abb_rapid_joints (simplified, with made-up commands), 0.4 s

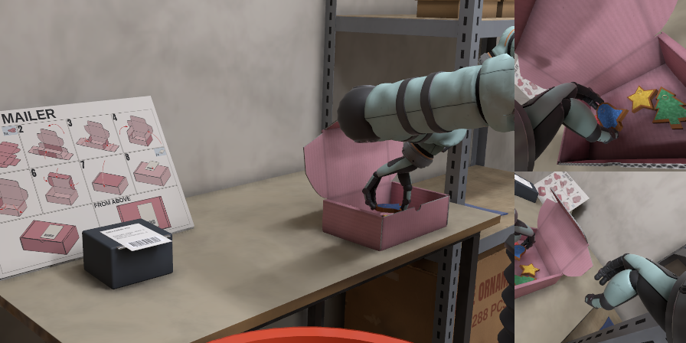R joints 86 91 -78 121 84 -40 50, 511 -236 230, 15 16 -98, 89 41 20, 29, tips 13 18 104, 18 60 105, 3 60 105. L joints 82 23 -82 94 82 -118 155, 494 -3 60, 0 1 -100, -91 -42 0, 49, tips 12 -9 104, 18 -70 105, 4 -70 105. Torso joints 239. Base. Camera -322 1104 471, 72 -65 -25, -67 -74 1
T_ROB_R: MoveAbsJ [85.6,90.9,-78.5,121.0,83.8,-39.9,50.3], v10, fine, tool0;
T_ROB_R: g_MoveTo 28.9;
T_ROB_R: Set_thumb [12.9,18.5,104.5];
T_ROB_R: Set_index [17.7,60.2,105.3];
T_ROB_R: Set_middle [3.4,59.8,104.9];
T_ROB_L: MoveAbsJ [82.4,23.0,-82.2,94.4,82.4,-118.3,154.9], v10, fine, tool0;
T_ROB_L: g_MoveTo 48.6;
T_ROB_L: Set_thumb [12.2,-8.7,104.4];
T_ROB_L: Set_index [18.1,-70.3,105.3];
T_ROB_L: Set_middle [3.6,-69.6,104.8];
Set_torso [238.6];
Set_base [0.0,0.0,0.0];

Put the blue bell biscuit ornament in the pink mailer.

T_ROB_R: MoveAbsJ [85.5,90.9,-78.5,121.0,83.8,-39.8,50.2], v10, fine, tool0;
T_ROB_R: g_MoveTo 29.0;
T_ROB_R: Set_thumb [13.0,18.2,104.5];
T_ROB_R: Set_index [17.6,60.2,105.3];
T_ROB_R: Set_middle [3.4,60.0,105.0];
T_ROB_L: MoveAbsJ [79.4,21.5,-83.7,91.9,77.1,-115.0,153.6], v80, fine, tool0;
T_ROB_L: g_MoveTo 33.7;
T_ROB_L: Set_thumb [13.2,-19.6,103.5];
T_ROB_L: Set_index [17.6,-60.9,104.6];
T_ROB_L: Set_middle [3.7,-67.3,104.6];
Set_base [0.0,0.1,0.0];
